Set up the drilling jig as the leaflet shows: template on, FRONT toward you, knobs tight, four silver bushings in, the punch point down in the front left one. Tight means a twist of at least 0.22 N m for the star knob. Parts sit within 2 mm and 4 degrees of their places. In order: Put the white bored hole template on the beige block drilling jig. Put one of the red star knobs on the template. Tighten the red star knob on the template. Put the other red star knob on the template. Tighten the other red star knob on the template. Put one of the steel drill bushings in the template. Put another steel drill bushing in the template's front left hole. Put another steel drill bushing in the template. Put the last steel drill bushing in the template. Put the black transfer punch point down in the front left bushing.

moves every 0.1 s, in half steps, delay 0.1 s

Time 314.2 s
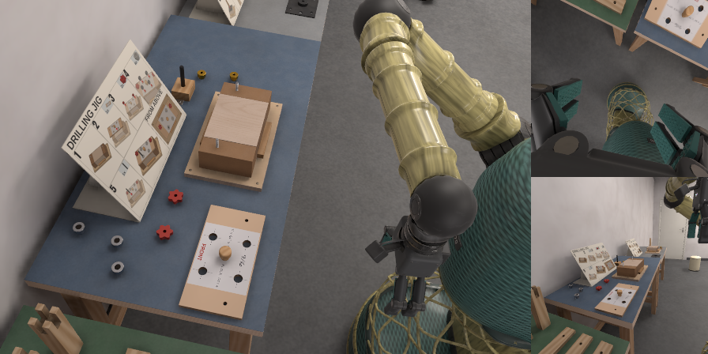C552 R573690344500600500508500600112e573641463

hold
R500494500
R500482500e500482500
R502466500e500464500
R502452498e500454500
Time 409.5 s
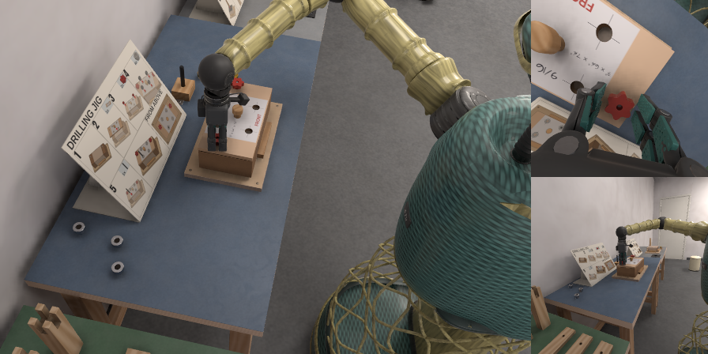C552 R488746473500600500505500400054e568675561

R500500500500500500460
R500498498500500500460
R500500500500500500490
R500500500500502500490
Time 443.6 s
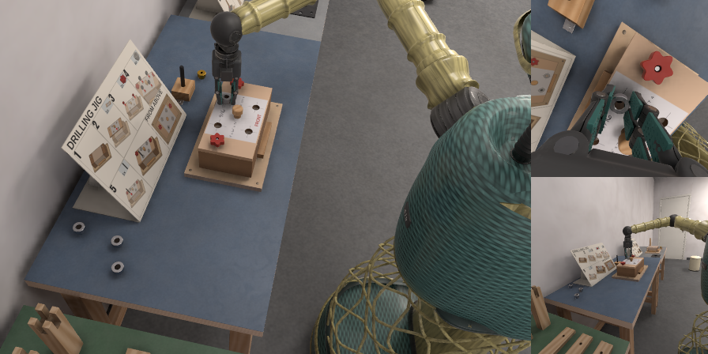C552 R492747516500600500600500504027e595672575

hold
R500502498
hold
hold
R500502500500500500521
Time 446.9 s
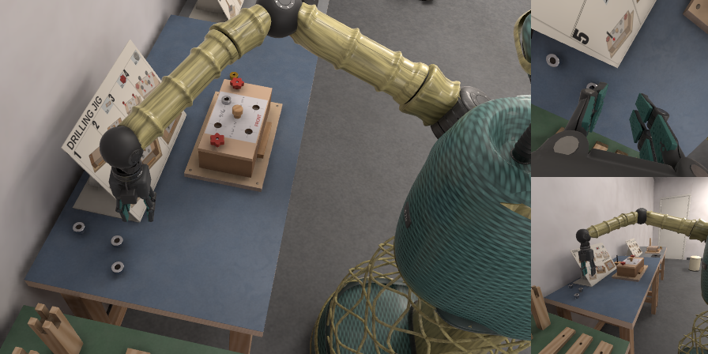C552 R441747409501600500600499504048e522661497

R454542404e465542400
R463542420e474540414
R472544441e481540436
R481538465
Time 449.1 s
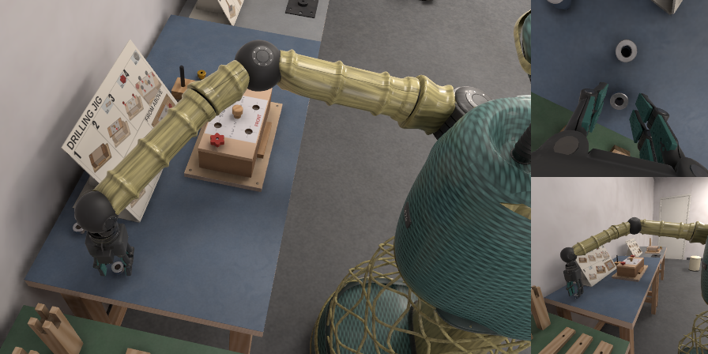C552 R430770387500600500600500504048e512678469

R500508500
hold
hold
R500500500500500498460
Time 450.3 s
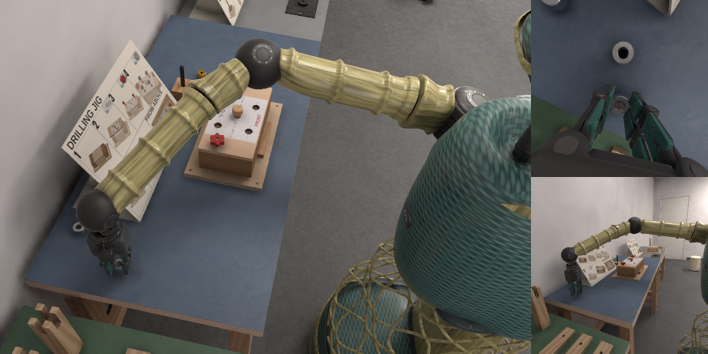C552 R432768389500600500600500504027e512678470

R575454566e531446599
R586460573e538446605
R592466576e542450604
R591470578e547456601
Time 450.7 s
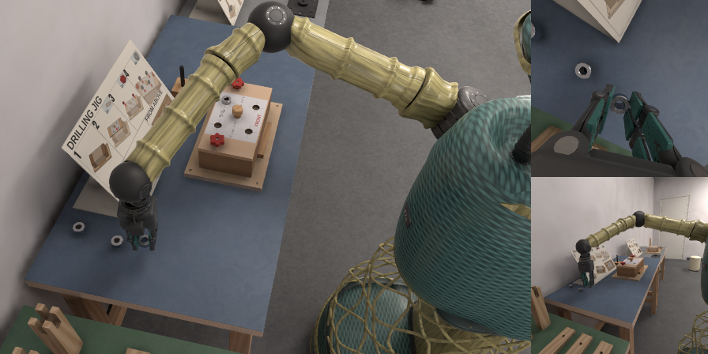C552 R449759402499600500600501504027e518666489

R591470580e551462600
R590470582e556466599
R588470583e561468596
R584470584e565474594
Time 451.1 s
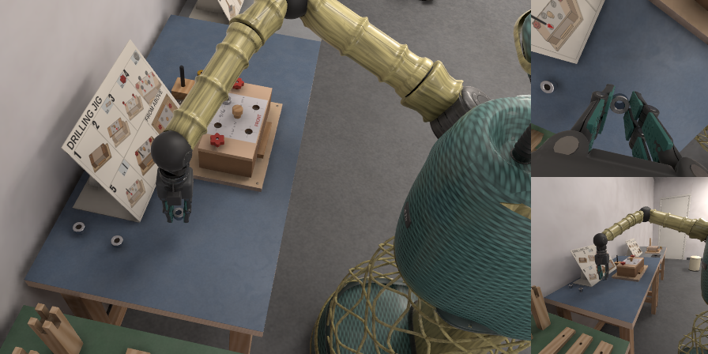C552 R468753419499600499600501504027e530657511

R580468590e571478594
R575468595e577482595
R571468596500500498500e581490594
R566466599e586496591
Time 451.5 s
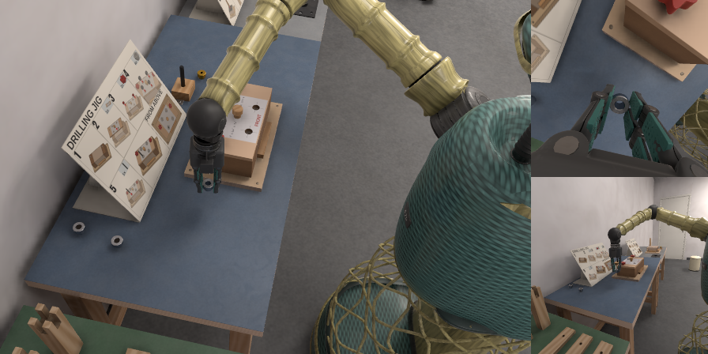C552 R485746439499600499600501504027e546652532

R559466603e591502588
R554466606e595508587
R549468609e599514582
R545472610e599522578
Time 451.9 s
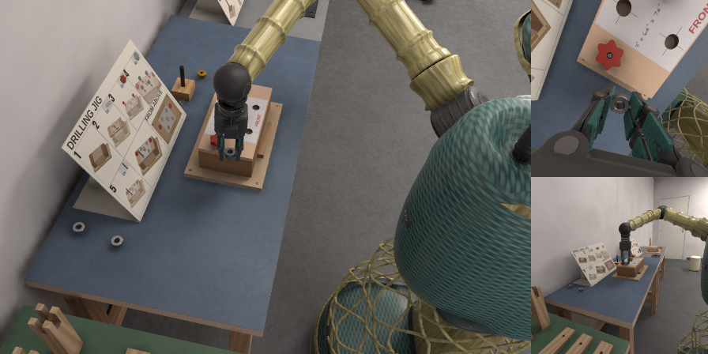C552 R498739461499600499600501504027e566653552

R544480606e595530570
R538492595e585534560
R530512574
R519526551
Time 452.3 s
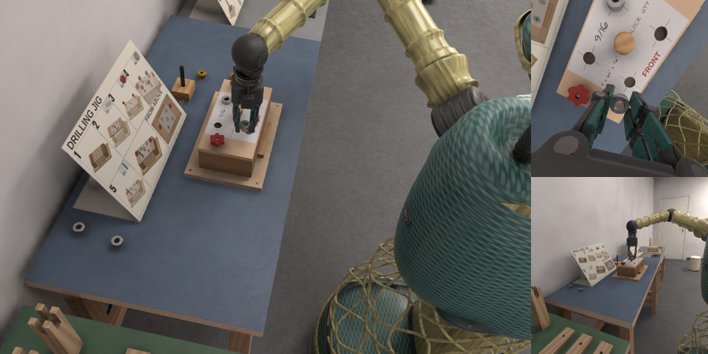C552 R507736482500600499600501504027e587659567

R511528525
R505522507
R500512500
hold
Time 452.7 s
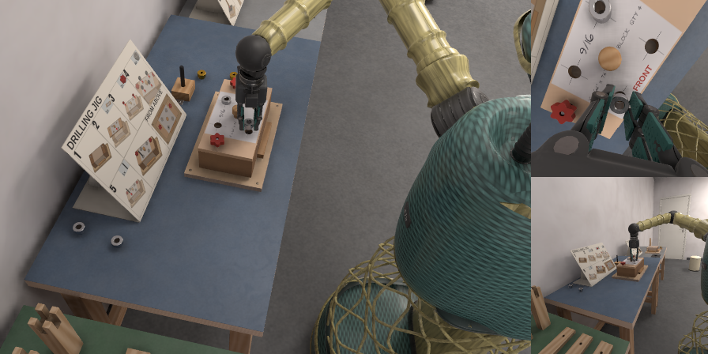C552 R509742487500600499600500504027e592663571

hold
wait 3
R501498496
hold
hold
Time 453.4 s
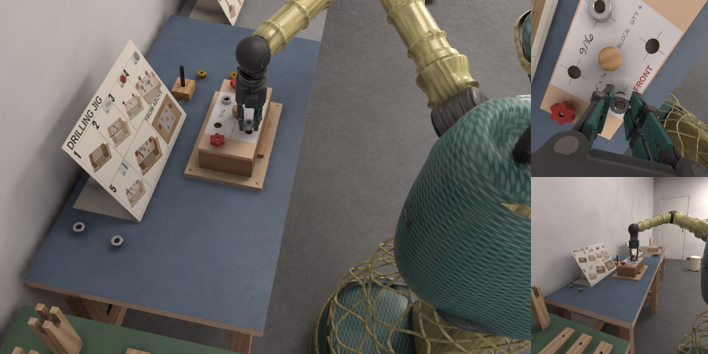C552 R509742487500600499600500504027e592663571

hold
R502504500
R502510498
R500514498
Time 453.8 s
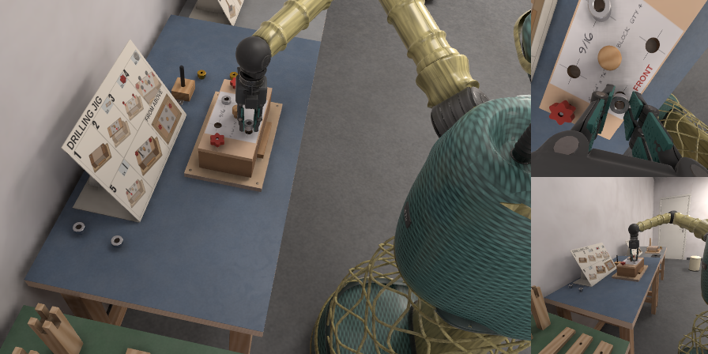C552 R509743487500600499600500504027e592663571

R500514498
R500516500
R500516500500500502500
R500514498
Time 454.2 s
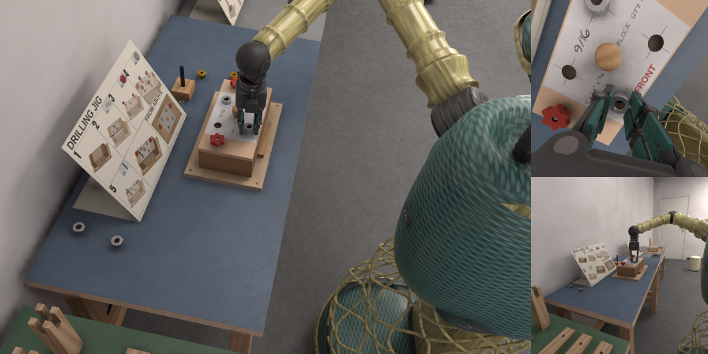C552 R509746487500600499600500504027e591664571

R500510498e498510502
hold
hold
R500500500500500500521
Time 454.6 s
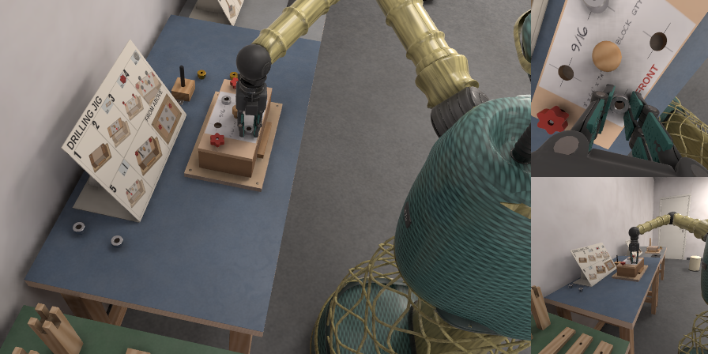C552 R509748487500600499600500504027e591666571

hold
hold
hold
R500496498
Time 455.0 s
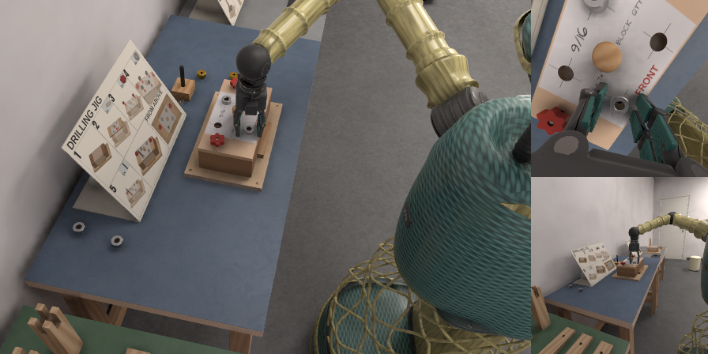C552 R509748487500600499600500504048e591666571

R500484498
R495468495
R480446479
R462434459e458460466
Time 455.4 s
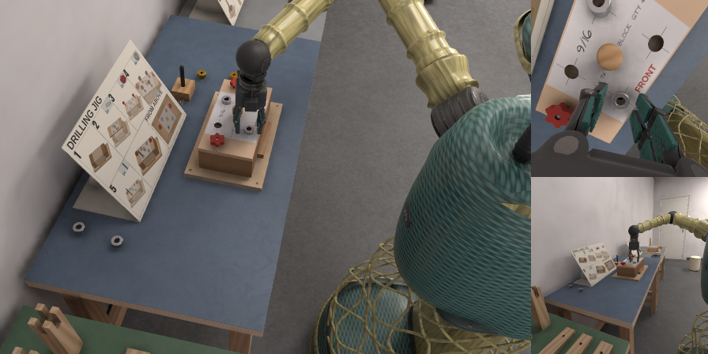C552 R509743486500600499600500504048e591664571

R439450435e428456447
R420476419e403458429
R411500410e395466421
R411512410e396480417
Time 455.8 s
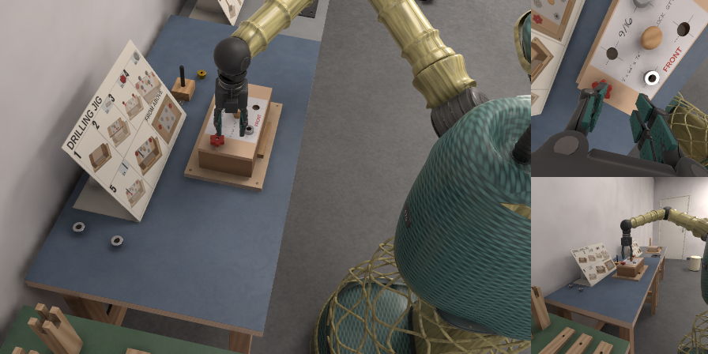C552 R494734472500600500600500504048e577655560

R411520410e400490414
R411522410e407496413
R411522410e409502410
R413522411e416508409
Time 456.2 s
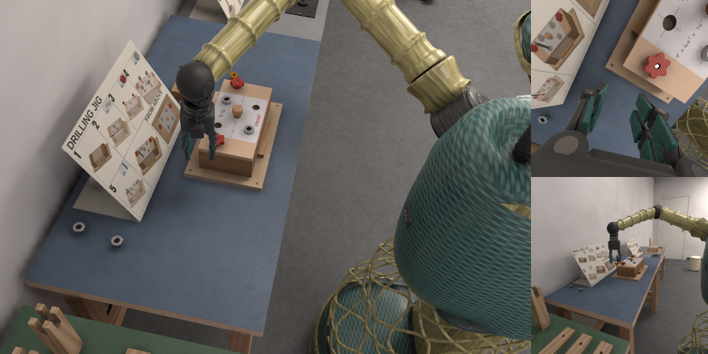C552 R475738453501600500600499504048e555652542

R413522411e419516406
R411522410e423520403
R411524410500500502500e428524400
R411524410e433528397
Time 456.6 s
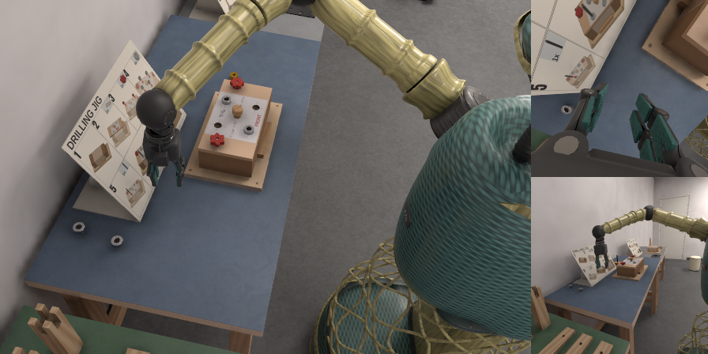C552 R455743434501600500600499504048e537655521

R411526412e437534396
R413530415e442540393
R419540420e451546399
R430546429e457550406
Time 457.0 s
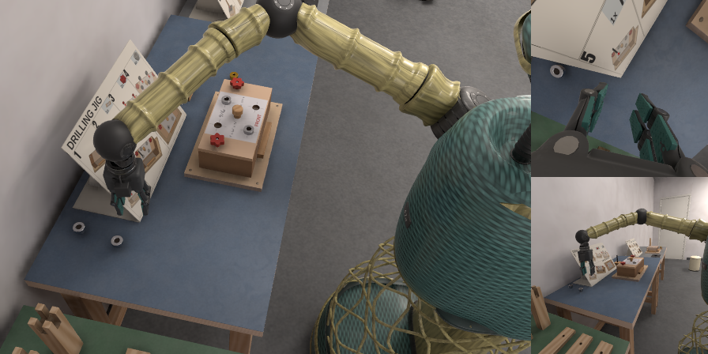C552 R436749415501600500600499504048e522662498

R450552450e470546432
R470552471e481536457
R484542488e490526481
R494528499e495518497
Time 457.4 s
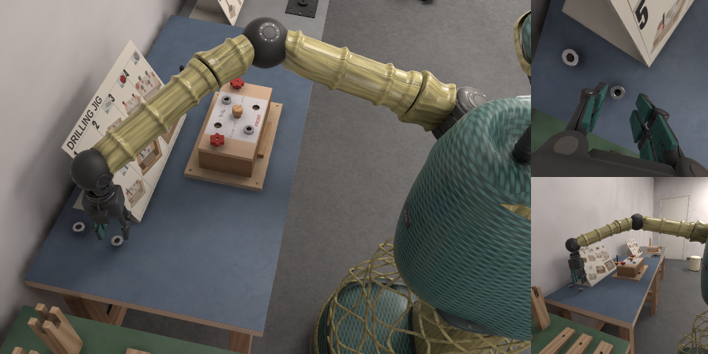C552 R427759406501600500600499504048e515672482

R500514500
R502504500
hold
hold
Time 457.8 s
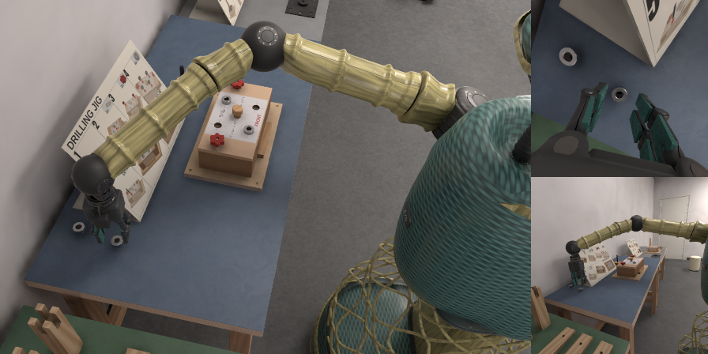C552 R426762406500600500600500504048e514674481

hold
hold
R500500500
R500500502
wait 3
R500512498
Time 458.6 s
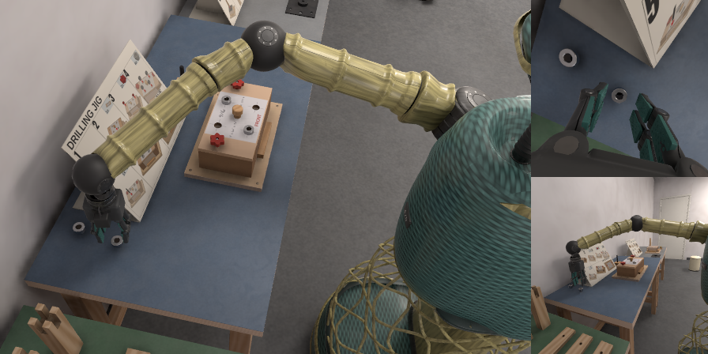C552 R426762406500600500600500504048e515674481

R500526498
R500536498
R500538500
R502530500
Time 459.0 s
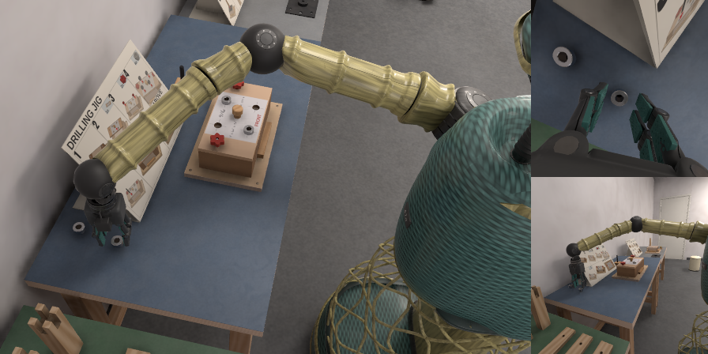C552 R426767406500600500600500504048e514676481

R500518500
R500508500e498510502
hold
hold
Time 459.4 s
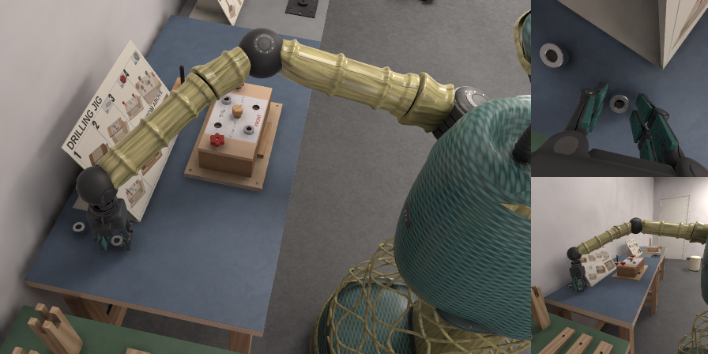C552 R426772406500600500600500504048e513679480

hold
R500498500500500500460
R500498500500500500460
R500500500500500500460
